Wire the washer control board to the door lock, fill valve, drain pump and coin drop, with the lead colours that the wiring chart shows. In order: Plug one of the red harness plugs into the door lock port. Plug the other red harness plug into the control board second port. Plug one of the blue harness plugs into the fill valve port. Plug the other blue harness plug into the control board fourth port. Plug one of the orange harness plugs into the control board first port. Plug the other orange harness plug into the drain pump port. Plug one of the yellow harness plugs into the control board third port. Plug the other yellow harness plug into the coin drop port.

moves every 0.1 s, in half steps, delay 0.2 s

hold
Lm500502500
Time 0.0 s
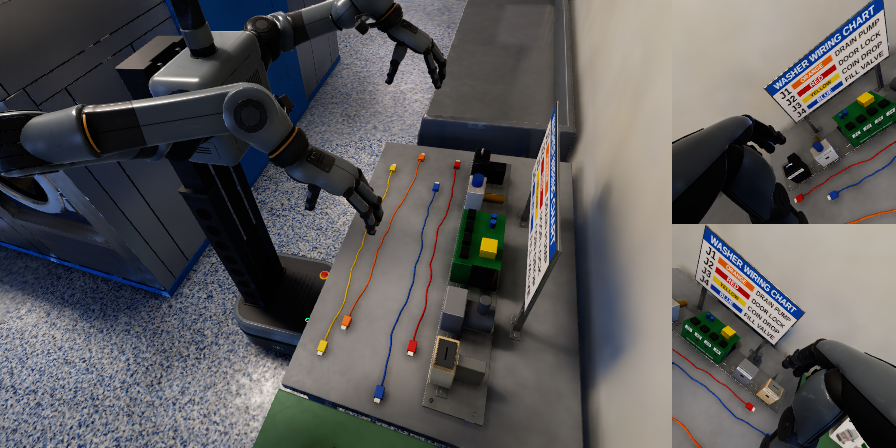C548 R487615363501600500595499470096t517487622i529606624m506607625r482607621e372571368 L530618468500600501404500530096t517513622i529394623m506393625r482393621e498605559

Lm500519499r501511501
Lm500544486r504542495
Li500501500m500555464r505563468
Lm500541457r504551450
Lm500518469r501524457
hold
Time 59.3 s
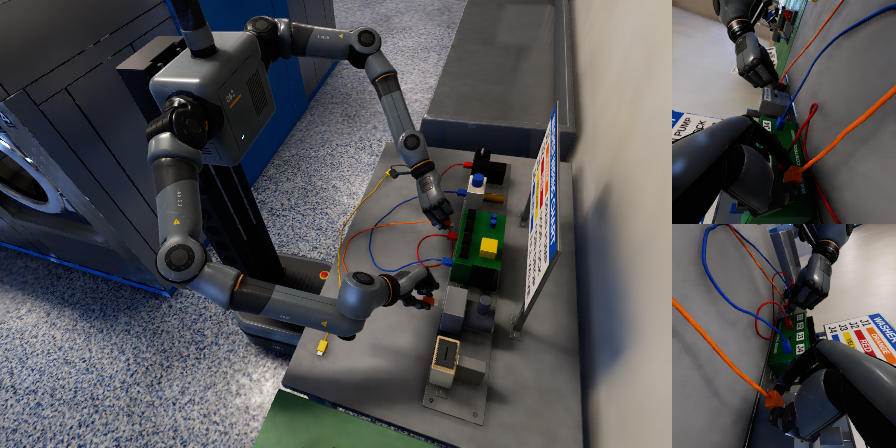C548 R527695362557580482551483585005t516531623i525560625m506545563r486543557e406640359 L547696421555580476517517597004t516467623i525439624m506455563r486457557e503623532

R502500499 L503500501
R504502495503506501500 L512502501498494505500
R507504492505510502500 L518504500498490510500
R508502494504508503500 L515502499499492507500
R509500495 L510500497
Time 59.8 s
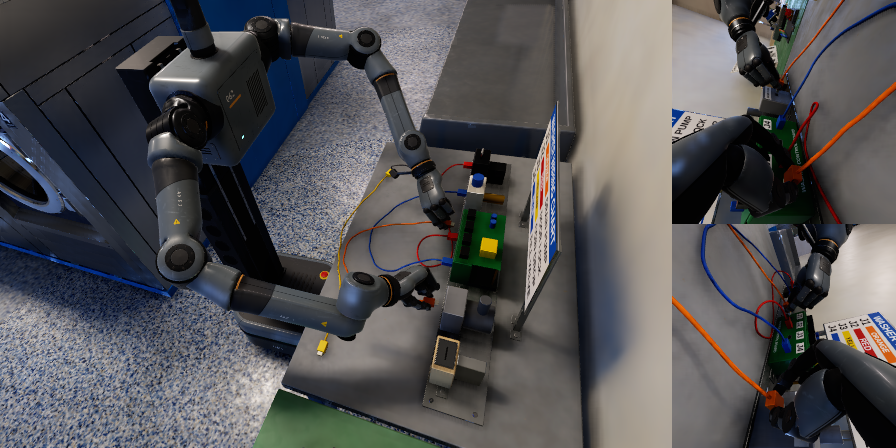C548 R527695361556581482553482583005t517531623i525560625m506545563r486543557e406641359 L549696421554581478514518597004t517467623i525439624m506455563r486457557e503623531

R507500496 L508500498
R505500497 L508498498
R508500498 L508498498
R510500497 L507500496
R507500496 L510502497
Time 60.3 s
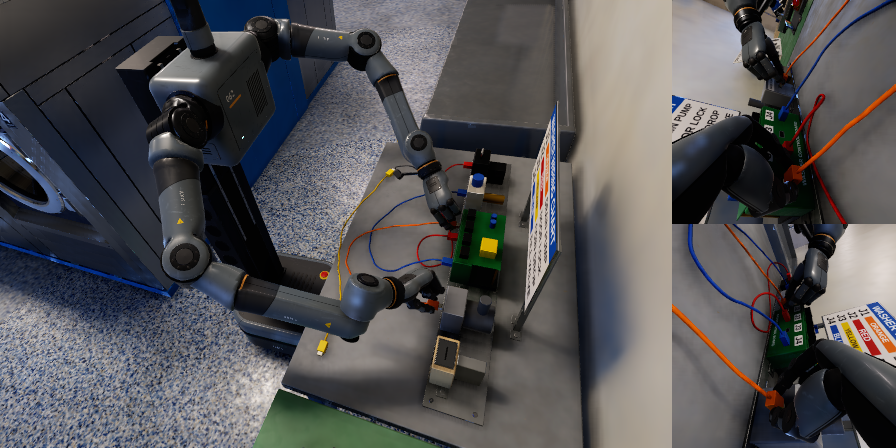C548 R530695360555581481555482581005t517531623i525560625m506545563r486543557e409641360 L551696421553582479511518598004t517467623i525439624m506455563r486457557e503623529

R509500495 L511502499t501490497i499510496
Rt502511497i499489496 L511502499t501488496i499512495
Rt502513496i499486495 Lt501485496i499514495
Rt502516495i499484494 Lt502483495i499516494
Rt502518494i499482493 Lt502481494i499517493
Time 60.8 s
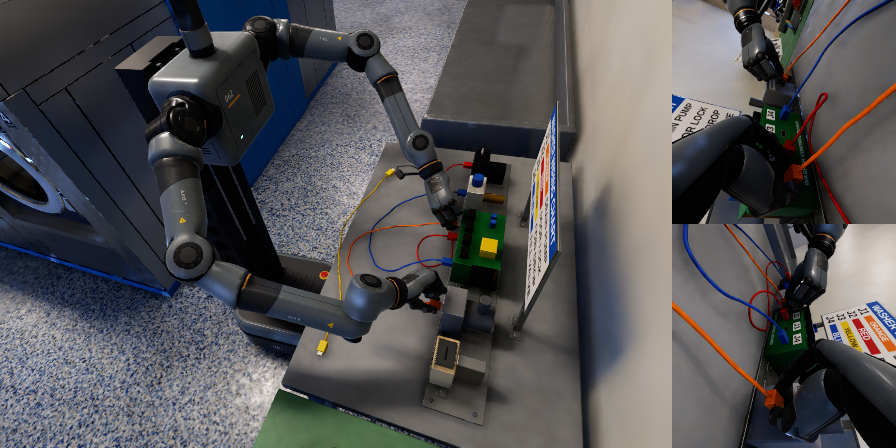C548 R531695359555581481555481581005t517531623i525560625m506545563r486543557e410641360 L552696420552582478511518598004t517468623i525440624m506455563r486457557e502624528

Rt502523492i498477490 L509504500498498501500t502477491i498522490
R507504496494500501500t504531487i498470484 L511504499492494502500t504470487i498528485
R511506495490500503500t505532486i498470483 L513506500488490504500i498529485
R512504494492502502500t507533485i498469483 L515506499490492503500t506469486
R514504493499506498500i498470484 L516506496496494502500
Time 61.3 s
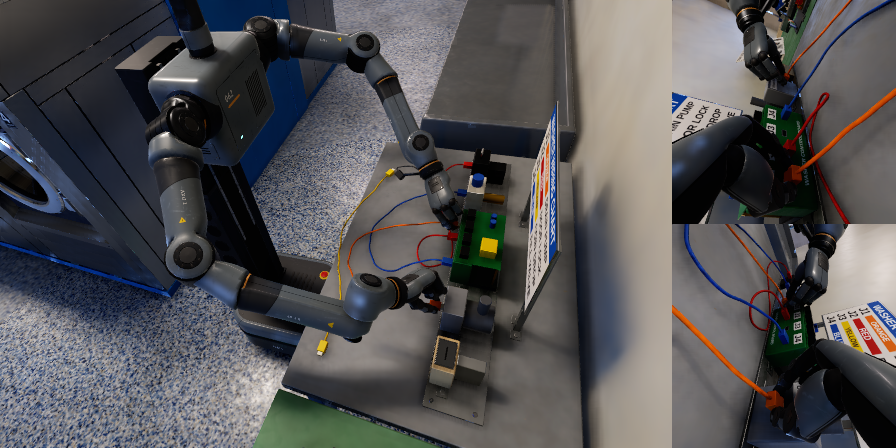C548 R531696359555581479555484582003t515532623i524558624m506545563r486543557e411640360 L552696420552582477508522597002t514466623i525441623m506455563r486457557e501628530

R515506490509510495500 L518506495505500497500t509469486
R517506489515512495500 L520504494512504494500
R520508490512508496500 L521504494
R521508489 L524506494
R523506488496500500500 L527506495498496501500
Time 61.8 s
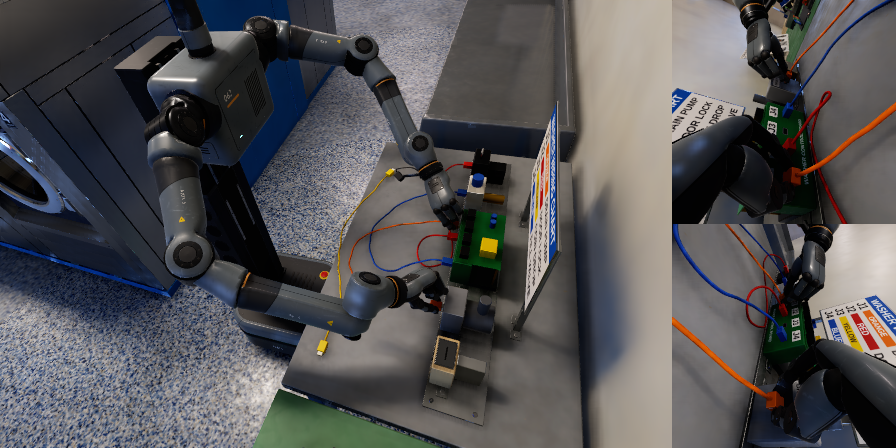C548 R531696359555581480560478577003t514532623i524558624m506545563r486543557e410642361 L553696420553582479508520598002t513467623i525442623m506455563r486457557e502626528

R521508489490498503500 L529508494495494503500
R520508490 Lt509467485
R519508488
L523508497
hold
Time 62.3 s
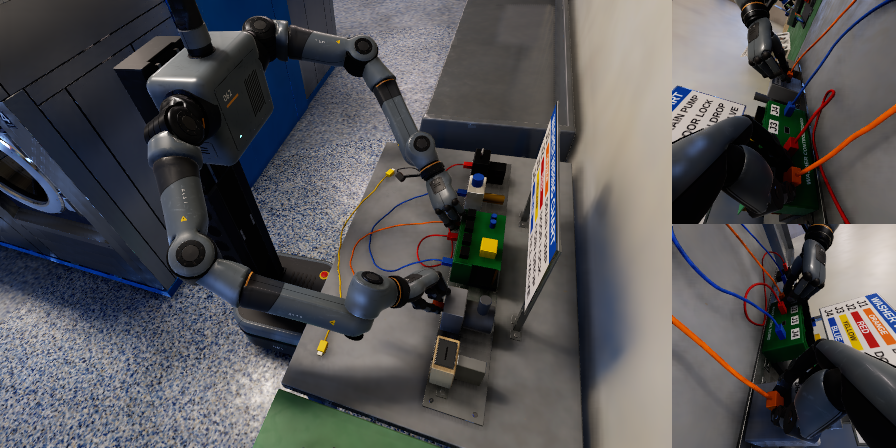C548 R532695359554581478559481578003t515532623i524558624m506545563r486543557e412641361 L553696419552583478506522597002t514467623i525442623m506455563r486457557e501628528

hold
R513508491
R509506495 L526510498
R505504497
R502502499 L524508499t507468486
R499500503 L517508503499498498500
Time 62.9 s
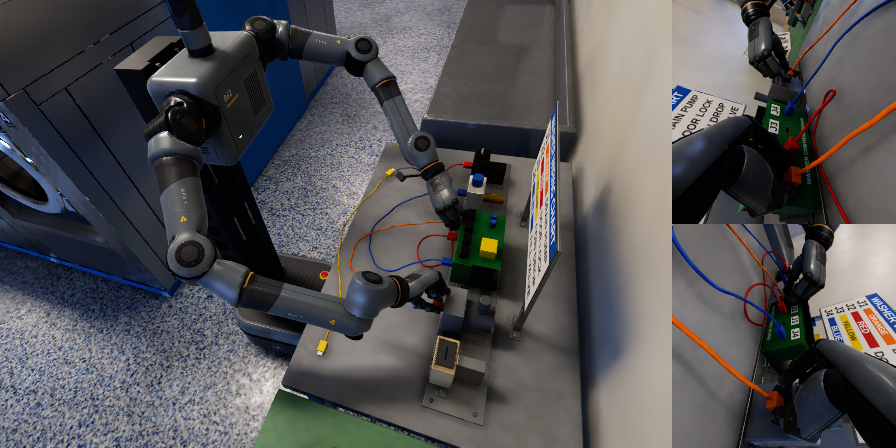C548 R532695359554581478560481578003t514532623i524558625m506545563r486543557e411641360 L554696419552583478506522597002t514467623i525441623m506455563r486457557e501627528

R496500505 L511506504
R496498505t510533485i498469482 L506504504
L500502504
L496500505
L493498504
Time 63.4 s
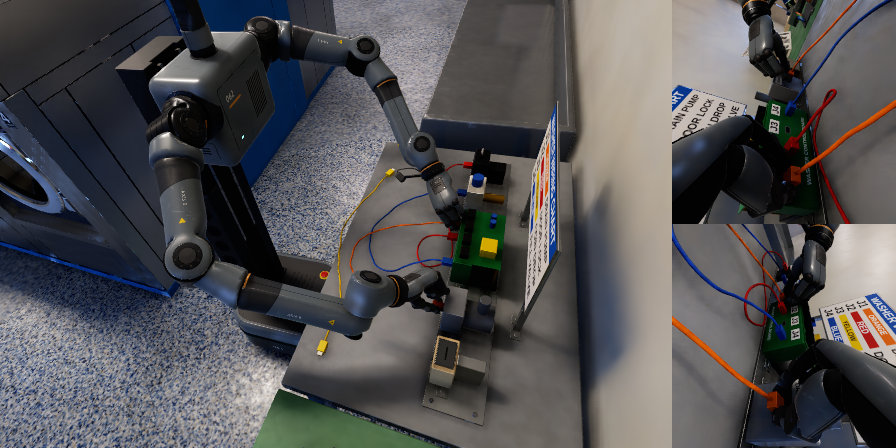C548 R532695359554581478560481578003t514532623i524558625m506545563r486543557e409640360 L554696419552582478505523597002t513467623i525441623m506455563r486457557e502627529

L493498504
hold
L493498504
hold
R496496502 L496498502500500500500
hold
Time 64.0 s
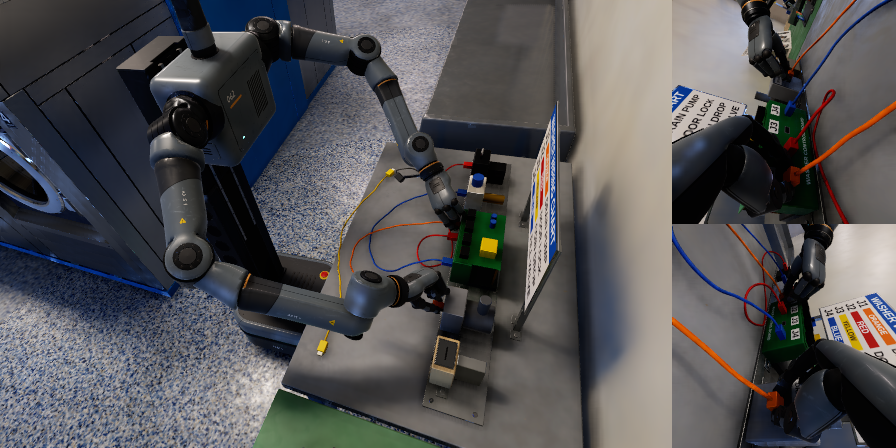C548 R532695359554581478560481578003t514532623i524558625m506545563r486543557e409640360 L553696419553582478505523597001t512466622i525441624m506455563r486457557e502627530

hold
hold
hold
Re501484493 Lt510470486i498529484
Re504468487
Re505458484
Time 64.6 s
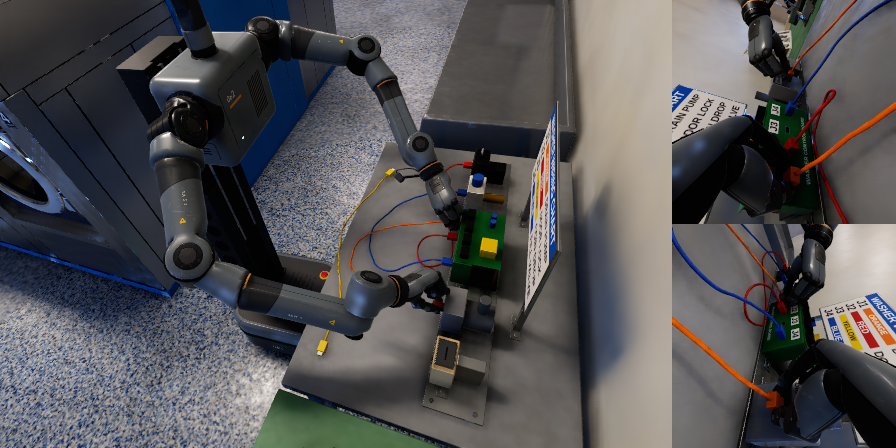C548 R532695359554581478560481578003t515532623i524558625m506545563r486543557e410639359 L553696419553582478505523597001t512466622i525441624m506455563r486457557e502627530

R494498501e506460486
Re507462487
Re508464489
Re507466492
Re510466493
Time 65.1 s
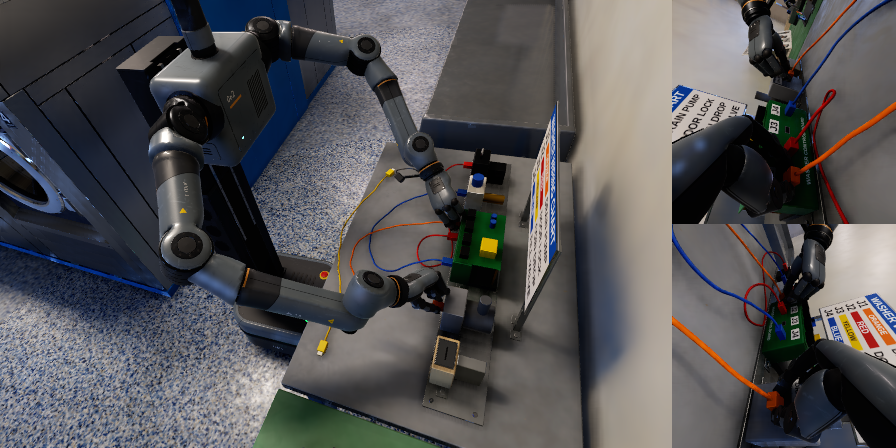C548 R532695359554581478559481578003t515532623i524558625m506545563r486543557e412629356 L553696419553582478505523597001t513466622i525441624m506455563r486457557e502627530

R494498501t511533485e508468494
Re511470495
R493498499e509468495
Re512470496 L496498502
R493500499t508527489i498474487e508472498 Lt509475490i498524488
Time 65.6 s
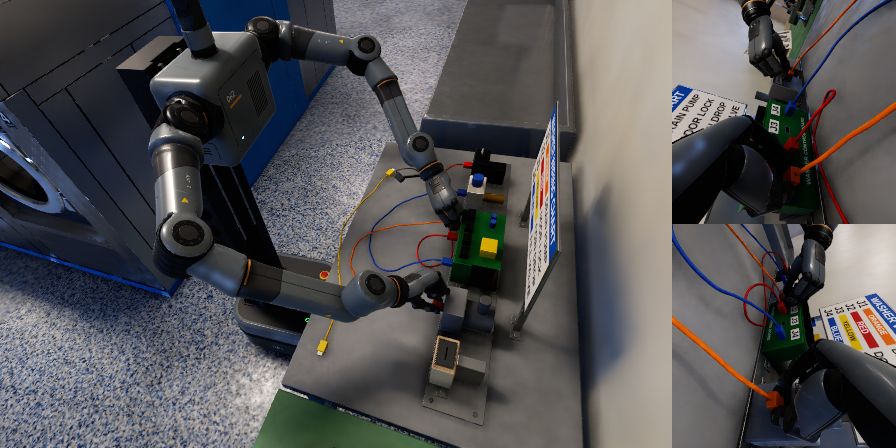C548 R532695359555581478559481579003t515532623i525558625m506545563r486543557e414621355 L553696419553582478505523597001t513466622i525441624m506455563r486457557e502627530

R491500500t503511497i499490496 L495498503t503490497i499510496
Rt500499500i500501500 L493498504t500501500i500499500
R492500502 L493498504500502500500
R492500502t501498500i500501500 Lt500502500i500499500
Rt501498500 Lt500502500i500499500
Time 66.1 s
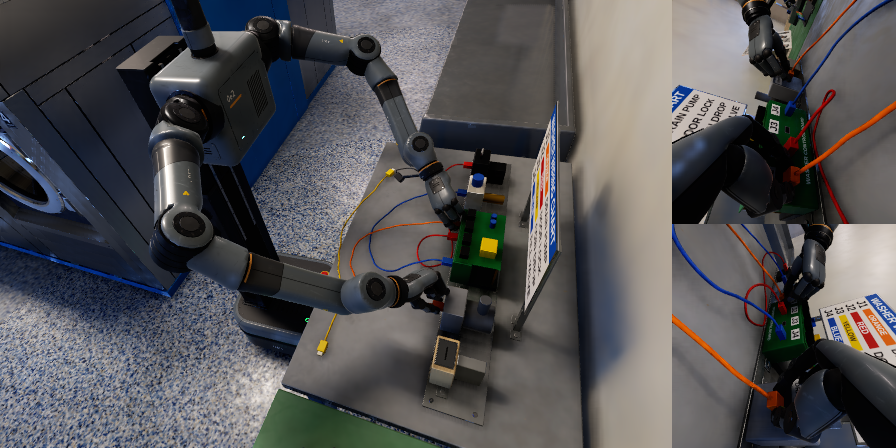C548 R532695359555581478559481579006t514531623i525561625m506545563r486543557e415617354 L553696420552582478505523597004t512468623i525438624m506455563r486457557e501627530

Rt501495500i501504499m500500501r500500501 Lt500504500i500497500
Rt501493500i501508499m500499505r500499505
Ri501508500m500498507 Lt501504500m500501502r500501502
Rt501497501i500504501m500498508r500499505 Lt503503500m500500506r500501505
Rm500500506r500499505 L500498500t504502501m500500506r500501505
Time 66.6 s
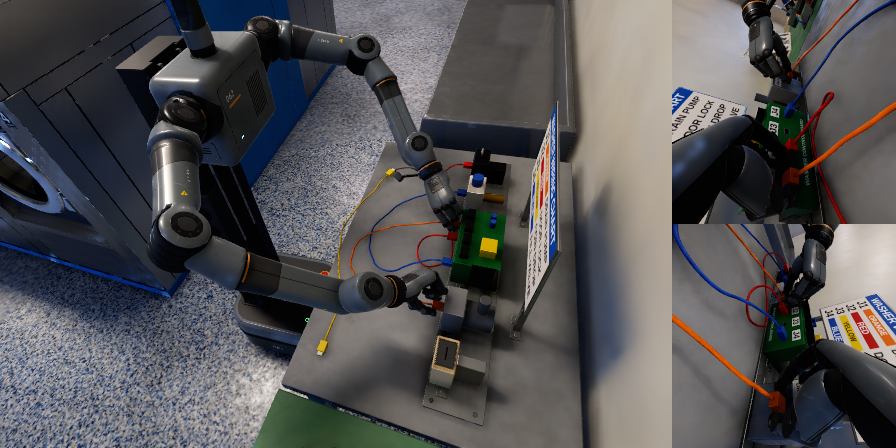C548 R531695359554581478559482578016t516524623i525569624m506544568r487542560e415617354 L552696420552582477506523597010t512472623i525435624m506456564r486458557e501627530

Ri500499500m500501504r500499504 Li500499501m500500506r500501506
Rm500501503r500499503 L498498501m500500505r500501505
R490492503r500499502 L491490505t501500500m500500505r500501504
R478482505 L481480512
R463472503501508502500 L472472528500494500500r500500501
